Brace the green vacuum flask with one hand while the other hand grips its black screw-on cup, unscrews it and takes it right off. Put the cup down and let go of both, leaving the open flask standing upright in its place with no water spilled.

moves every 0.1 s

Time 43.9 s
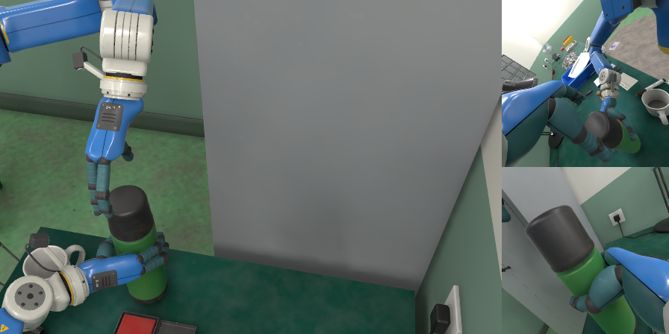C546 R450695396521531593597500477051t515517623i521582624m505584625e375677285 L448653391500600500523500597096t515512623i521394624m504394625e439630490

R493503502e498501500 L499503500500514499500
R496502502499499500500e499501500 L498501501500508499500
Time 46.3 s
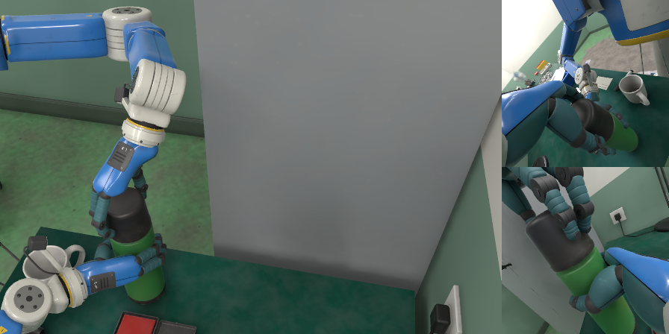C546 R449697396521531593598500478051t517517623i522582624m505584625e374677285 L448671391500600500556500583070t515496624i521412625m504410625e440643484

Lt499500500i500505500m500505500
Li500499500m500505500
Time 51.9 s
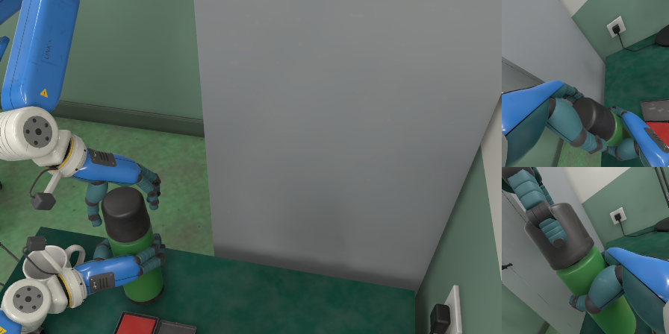C546 R449697396520531593598500479050t517517623i521582624m504583625e374678286 L448670391500600500405500469079t516500625i522406625m504406626e426584455

L499499501499559500500
L498499502500559500500
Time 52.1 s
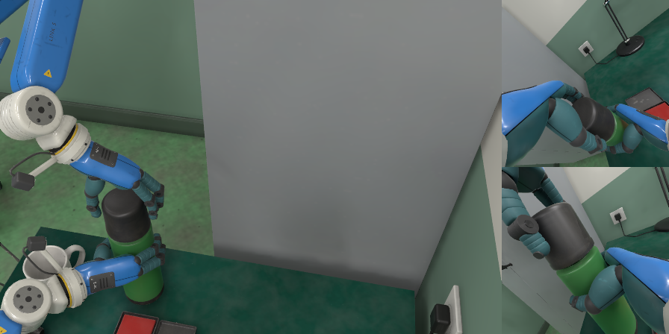C546 R449697396520531593598500479050t517517623i521582624m504583625e374678286 L448670391500600500401500510079t515500625i522406625m504406626e426584466

Rt504549480 L499498501500558500500e501515556
L500499501499555500500
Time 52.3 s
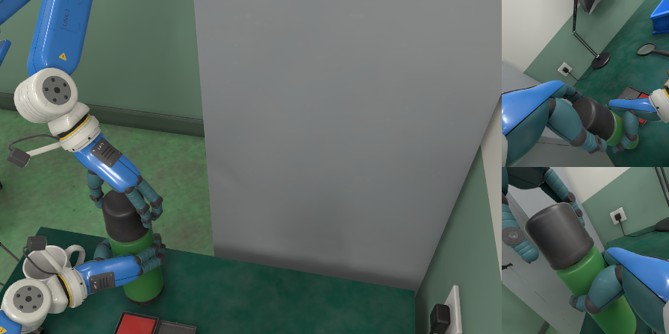C546 R449697396520531593598500479050t517517623i521582624m504583625e374678286 L448670391500600501413500549079t515500625i522406625m504406626e427587477

L500499501499551501500e499516540
L500499501499545501500
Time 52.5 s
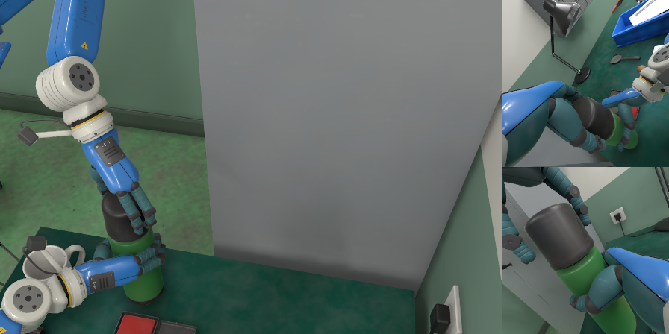C546 R449696396520531593598500479050t516517623i521582624m504583625e374678285 L448670391500600501435499576079t515500625i522406625m504406626e427590486

L500498501499540500500
L501498500499537500500
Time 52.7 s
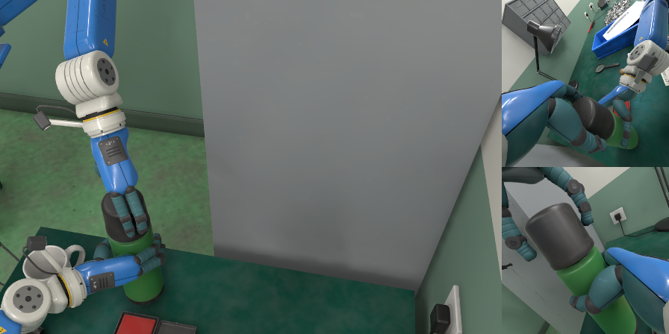C546 R449696396520531593598500479050t516517623i521582624m504583625e374678285 L448670391500600500458500591079t515500625i522406625m504406626e427593490

L501499500499538500500e517549517
L500499500500539500500e522566514
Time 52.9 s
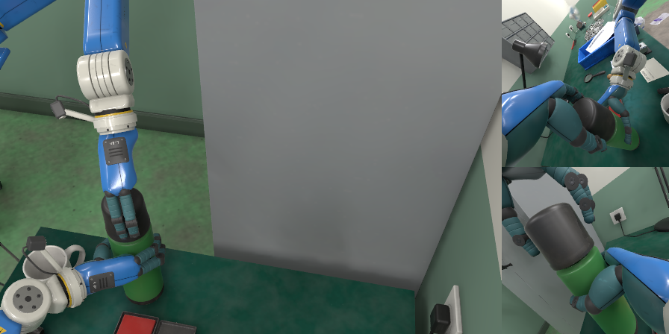C546 R449696396521531593598500479050t516517623i521582624m504583625e374678286 L448670391500600500483500599079t515500625i522406625m504406626e430601493

L500500501500541500500e522570504
L499499501500547500500
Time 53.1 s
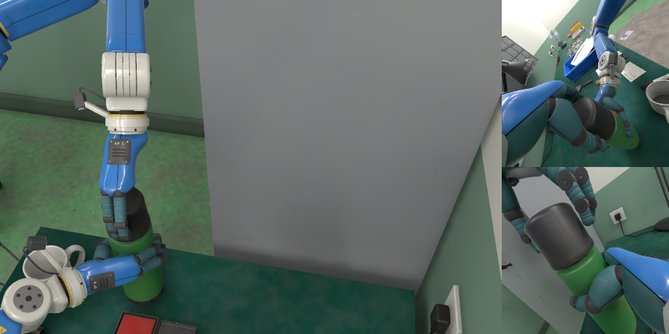C546 R449696396520531593598500478050t516517623i521582624m504583625e374678285 L448670391500600500512500599079t515500625i522406625m504406626e435616495

L499499501500551500500
L498499500499538500500
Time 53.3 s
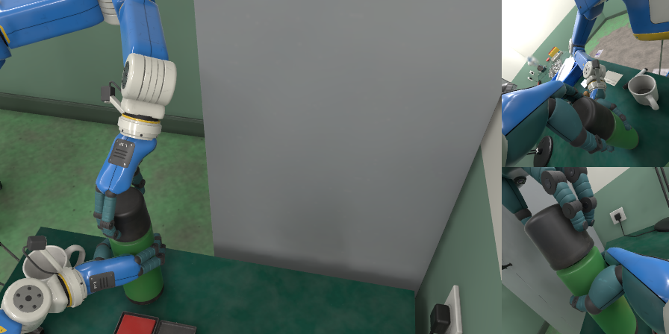C546 R449696396520531593598500479050t516517623i521582624m504583625e374678285 L448670391500600500545501589079t515500625i522406625m504406626e438625491

L498499499500518500500
hold
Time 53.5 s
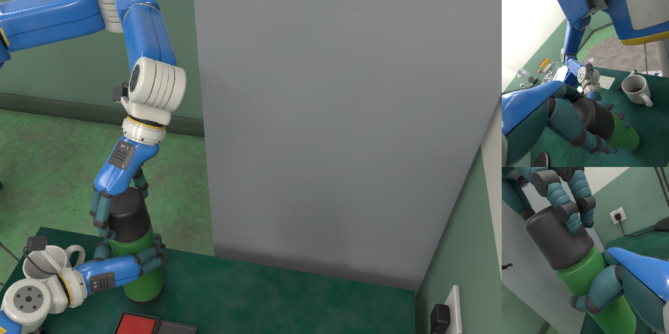C546 R449696396520531593598500479050t516517623i521582624m504583625e374678285 L448670391499600500553501585079t515500625i522406625m504406626e439627488

hold
hold
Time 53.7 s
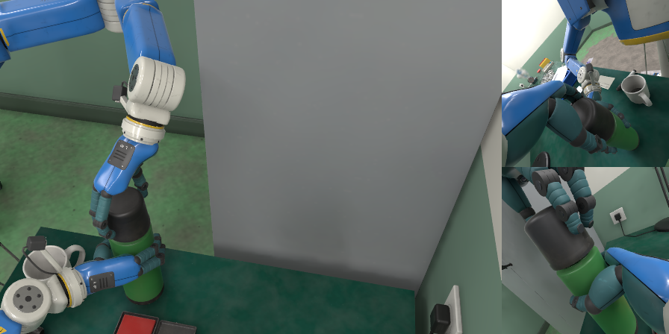C546 R449696396520531593598500479050t516517623i521582624m504583625e374678285 L448670391500600500553500585079t515500625i522406625m504406626e439627487

L500499501
hold
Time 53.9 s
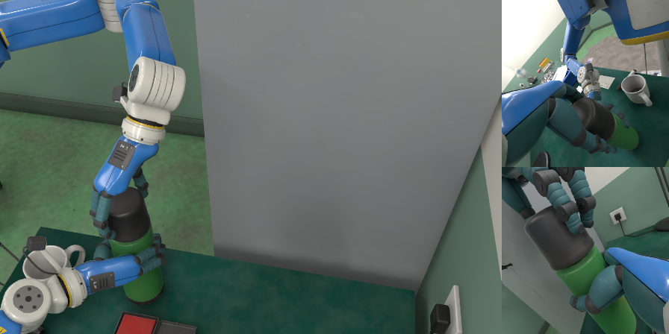C546 R449696396520531593598500479050t516517623i521582624m504583625e374678285 L448670391500600500553500585079t515500625i522406625m504406626e439627487

L500500501
L500500501
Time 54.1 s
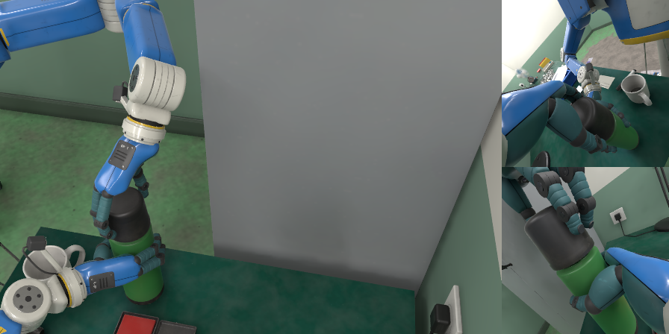C546 R449696396520531593598500479050t516517623i521582624m504583625e374678285 L448670391500600500553500585079t515500625i522406625m504406626e439627487

hold
hold
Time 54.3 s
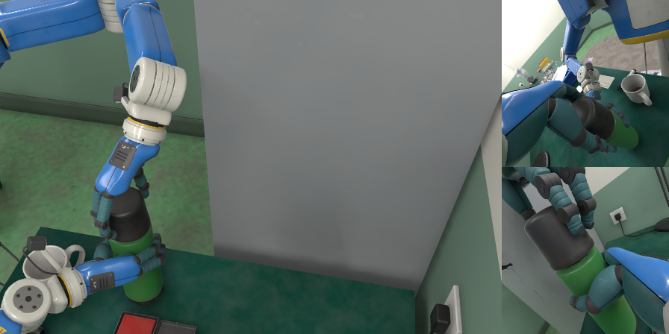C546 R449696396520531593598500479050t516517623i521582624m504583625e374678285 L449671391500600500552500585079t515500625i522406625m504406626e439627487

Lt500498500i500504500m500503500
Rt503549481m501477493 L499498501500499500500t500496500i500506500m500504500
Lm500505500
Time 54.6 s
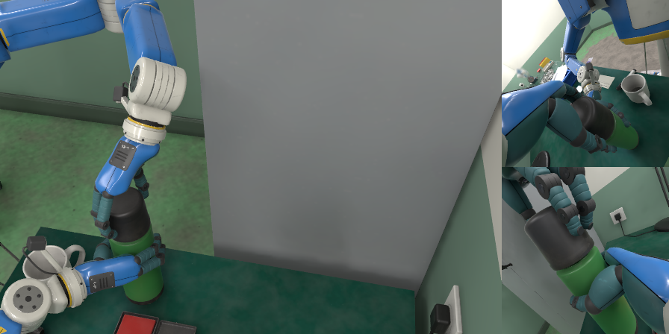C546 R449696396520531593598500479050t516517623i521582624m504583625e374678285 L449671391500600500552500585074t515499625i521409625m504408626e439627487

L499499501500498500500t500496500i500501500m500505500
Lt500496500m500505500
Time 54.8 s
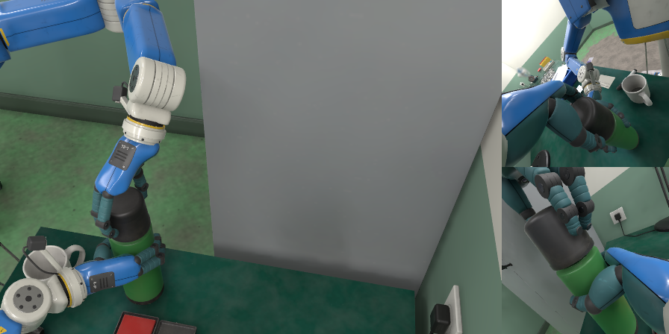C546 R449696396520531593598500479050t516517623i521582624m505583625e374678285 L448671391500600500551500586071t515496625i522410625m504411626e439627488

L500499501500498500500m501500500
L500499501500497500500t500501500i500501501
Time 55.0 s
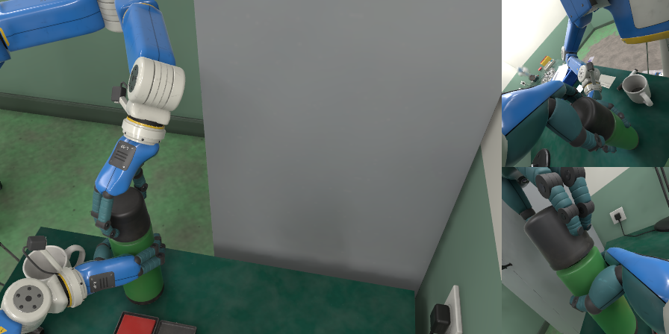C546 R449696396520531593598500479050t516517623i521582624m505583625e374678285 L449671391500600500550500586069t515495625i522410625m504411626e439627488

L500498501500494500500t500487500i499511500m500505499
L499498501500484500500t501471497i499521499m500511498
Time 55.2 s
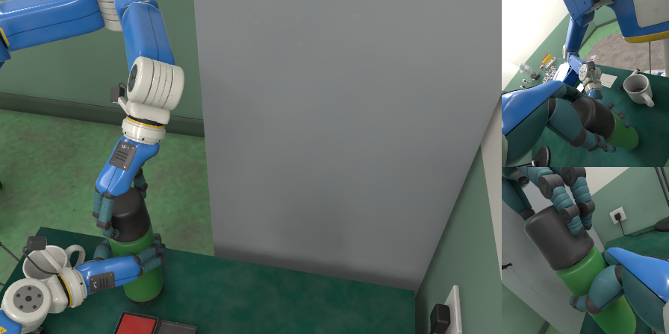C546 R449696396520531593598500479050t516517623i521582624m505583625e374677285 L449671391499600500547500588068t515494625i522410626m504411626e439627488

L499498501500473499500t503460493i499528497m500515498
L499498501500464499500e488472519
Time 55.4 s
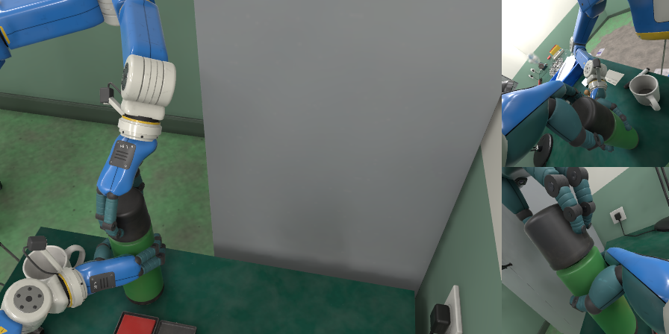C546 R449696396520531593598500479050t516517623i521582624m505583625e374677285 L449671391500600501531500595065t514492625i522412625m504413625e438624492

L499498501499459500500t504460491i499528496m500515498e485460515
L499498501499457500500
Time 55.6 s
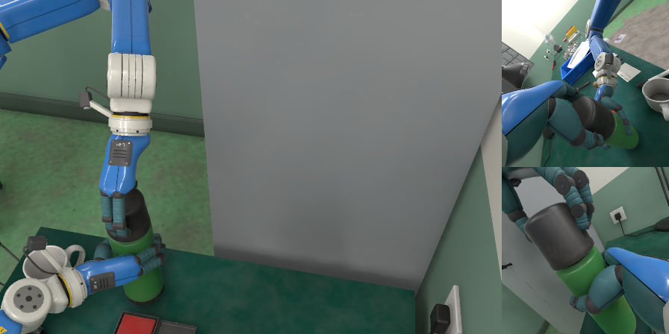C546 R449696396520531593598500479050t516517623i521582624m505583625e374677285 L449671391500600500503500600064t515492625i522412626m504413625e435616495

L499498501500457500500i498528496
L499498500500458500500
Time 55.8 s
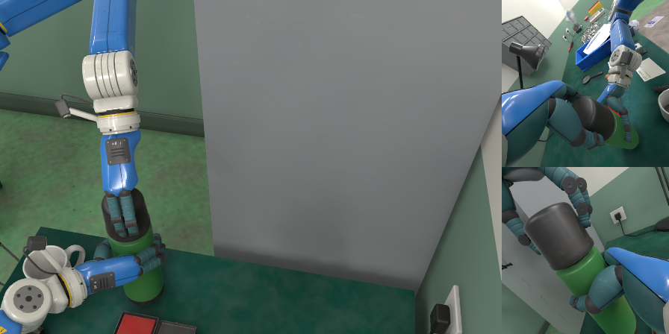C546 R449696396520531593598500479050t516517623i521582624m505583625e374677285 L449670391500600500474500596064t515492625i522412625m504413625e432608495

L499498500500457500500e493468485
L499498500500456500500
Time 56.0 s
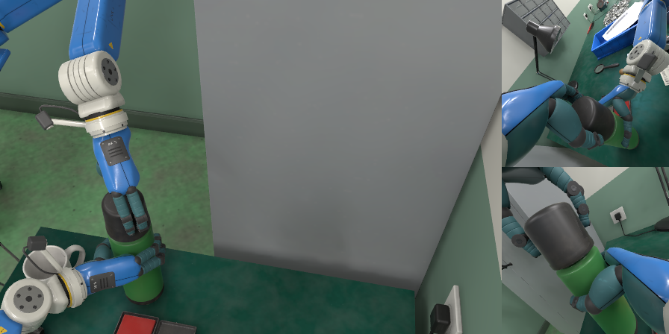C546 R449696396520531593598500479050t516517623i521582624m505583625e374677285 L448670391500600500447499585064t515492625i522412625m504413625e430602493

L500498500500453500500
L500498500500448500500e504482461
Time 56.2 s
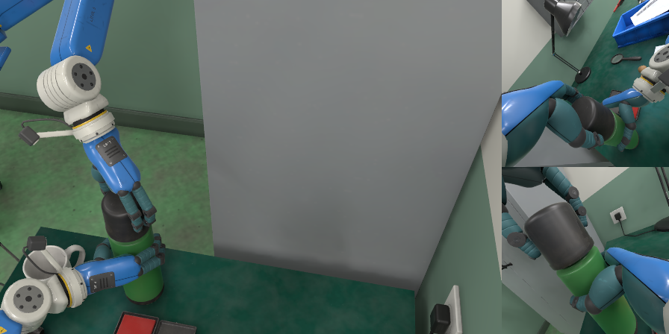C546 R449696396520531593598500479050t516517623i521582624m505583625e374677285 L448670391499600500423499563064t515493624i522413625m504413625e431598487

L500498500500444500500
L500498500500441499500e503484443
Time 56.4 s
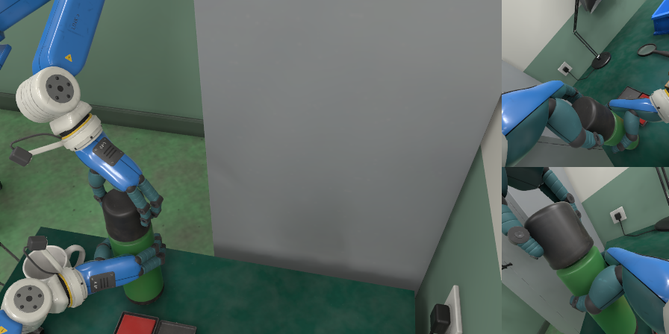C546 R449696396520531593598501479050t516517623i521582624m505583625e374677285 L449670391499600500405499530064t515493624i521413625m504414625e431594478

L499498500500440499500
L499498501500439500500e500495443
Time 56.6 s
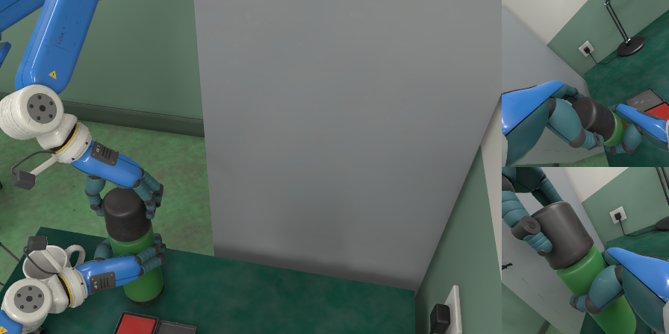C546 R449696396520531593598501479050t516517623i521582624m505583625e374677285 L449670391500600500401500489064t514493624i521413625m504414625e431592466

L500498501500440500500
L500498501501439500500e497504452
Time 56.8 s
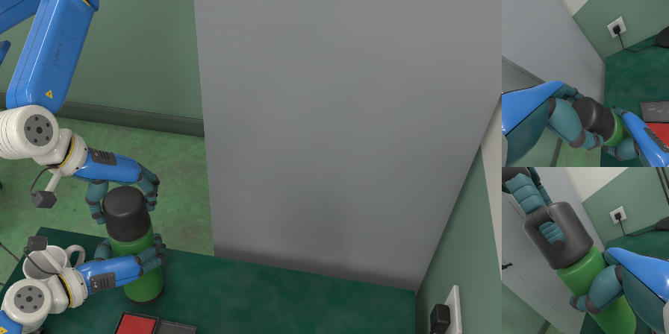C546 R449696396520531593598501479050t516517623i521582624m505583625e374677285 L449670391500600499414500450064t514493624i521413625m504414625e431592456

L499498501501442500500e489495455
L499496501500454500500e484488464
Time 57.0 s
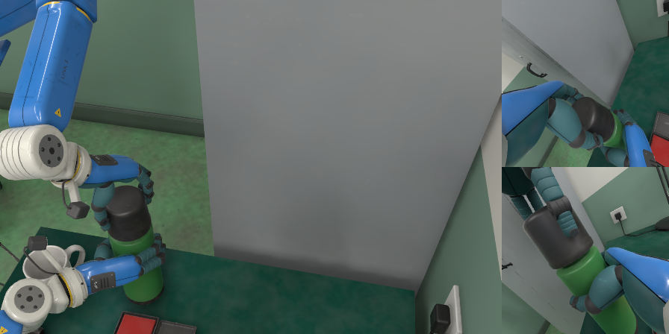C546 R449696396520531593598501479050t516517623i521582624m505583625e374677285 L449670391500600500441500419064t514493624i521413625m503414625e429591447

L499494501500471500500e485487476
L499495501500486501500e491492487
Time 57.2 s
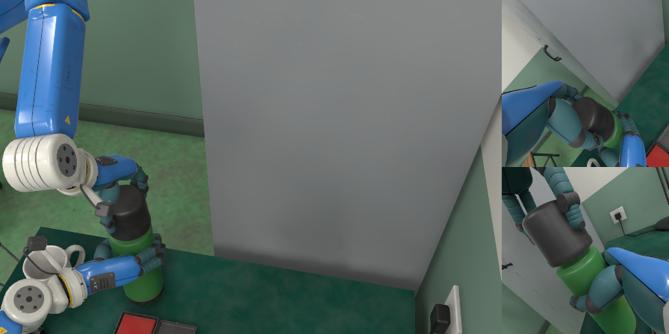C546 R449696396520531593598500479050t516517623i522582624m505583625e374677285 L449669391501600500460500408064t514493624i521413625m503414625e426588442

hold
L499499501t506459492m501513498
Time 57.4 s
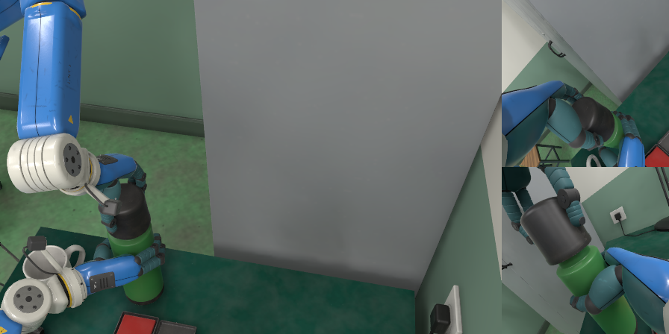C546 R449696396520531593598500479050t516517623i522582624m505583625e374677285 L449669391500600500464500407064t514493624i521413625m503414625e425587441

hold
hold
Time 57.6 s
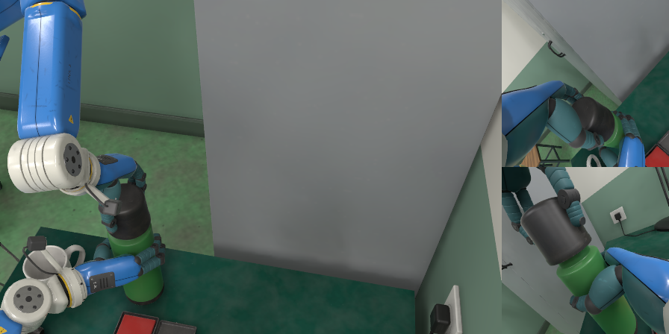C546 R449696396520531593598500479050t516517623i522582624m505583625e374677285 L449669391500600500464500407064t515493624i521413625m504414625e425587441

L499489501e493492498
L499479501e486483498
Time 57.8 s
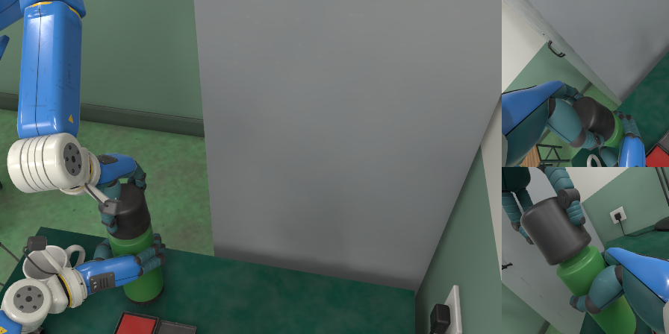C546 R449696396520531593598500479050t516517623i522582624m505583625e374677285 L449668391499600500464500407064t515493624i521413625m504414625e424586441

L499467501e484480500
L499462501e483480501
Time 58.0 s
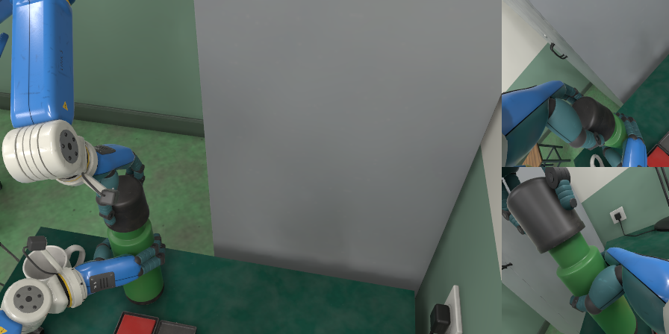C546 R449696396520531593598500479050t516517623i522582624m505583625e374677285 L449662391500600500464500407064t516493624i521413625m504414625e421582441

R500495501 L499463501e482480500
R501492500 L499468501500501500500e484483501
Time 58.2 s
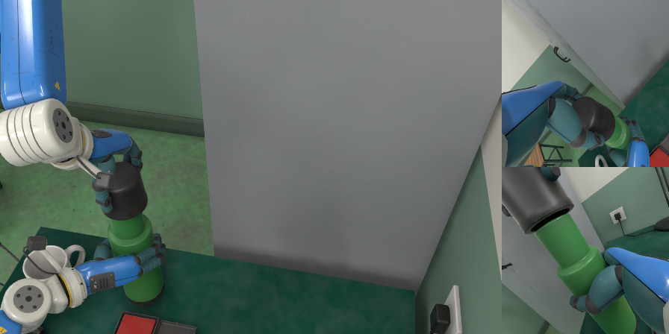C546 R449696396520531593598501479050t515517623i521582624m505583625e374677285 L449654391500600500464500407064t516493625i521413625m504414625e417578442

R504489500500501499500 L498475504500504500500
R508489500 L498481508500506499500t502459491
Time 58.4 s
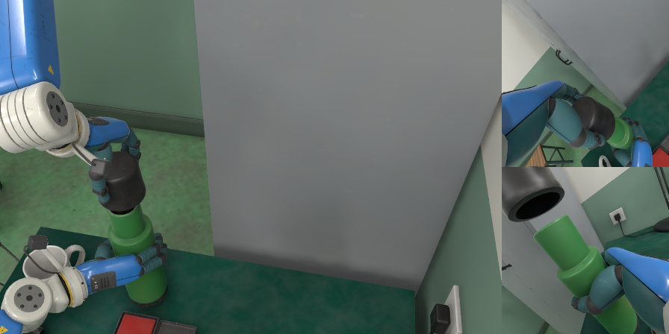C546 R450695396521531593598501478050t512517623i522581624m505583625e375677285 L449649391499600500462500408064t516493625i521413625m504414625e414575443

R517491500499502499500t508549481m500477492 L497487513500509499500
R526494498499504499500 L495492517500510500500
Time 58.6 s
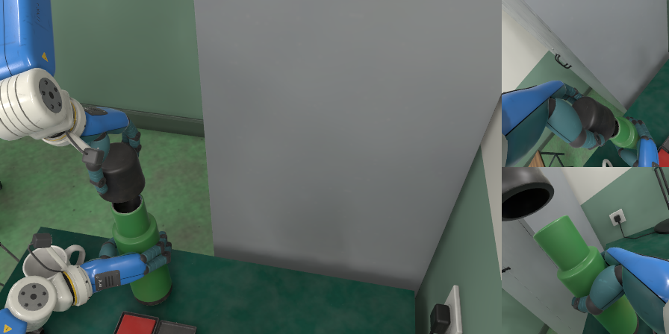C546 R453694395522530593597500477050t512517623i522581624m505583625e377676286 L449647393500600500457500410064t516493624i521413625m504414625e414573446

R538496497499506499500 L495496517500511500500
R546497495499507500500e525501511 L496499515500511500500
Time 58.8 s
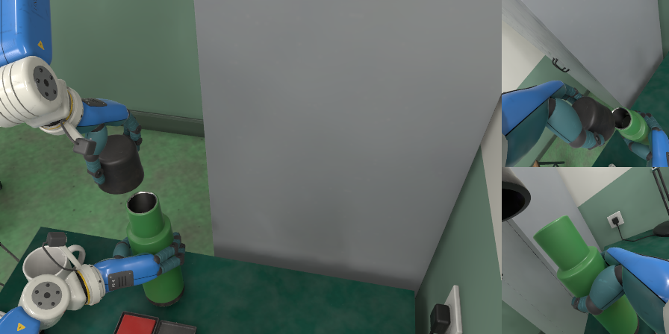C546 R460694395525530592596500473050t512517623i522581624m504583624e381677287 L448646396500600500450500413064t516493624i521413625m504414625e413572451

R551496494499508500500t509549480e529499513 L496504512500511500500
R551497494499508500500e529498514 L496510510500511500500
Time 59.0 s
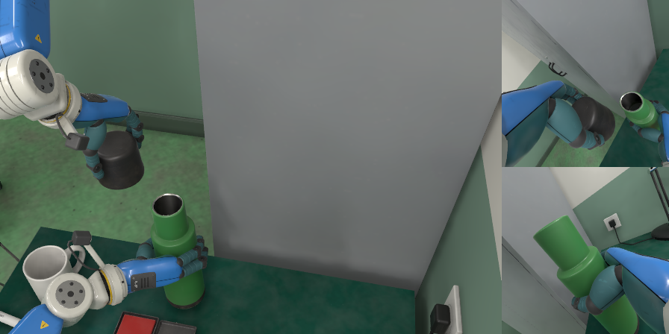C546 R471694393530531590595500468050t512517623i522581624m504583624e386678290 L448647399500600500443500418064t516493624i521413625m504414625e413571454

R550496494499508499500e528499515 L496518508500511500500
R550496494499508499500e527499516 L496527506500512500500
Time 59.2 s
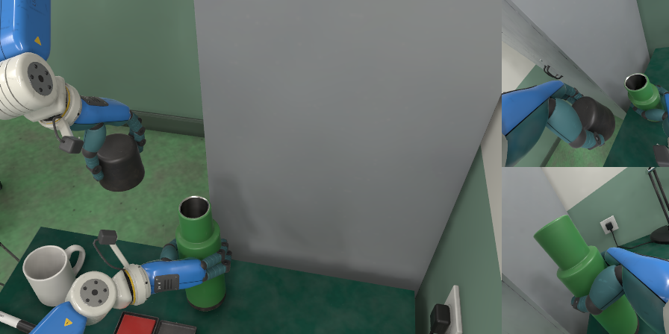C546 R482694392535531589593500463050t513517623i522581624m504583624e392678293 L447651400500600500437500422064t516493624i521413625m504414625e414571456

R551496494499508500500e528499518 L497537504500512500500
R551496494499508500500e528498520 L498543503500511500500
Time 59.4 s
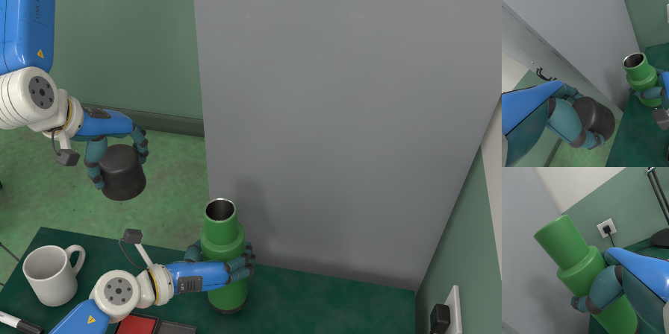C546 R493694390540531587591500458050t513517623i522581624m504583624e397678296 L447658401500600500430500428064t516493624i521413625m504414625e416573457

R551496494499508500500e527497521 L498550501500511500500
R551495494499508499500e527496523 L498553499499511500500e523526491
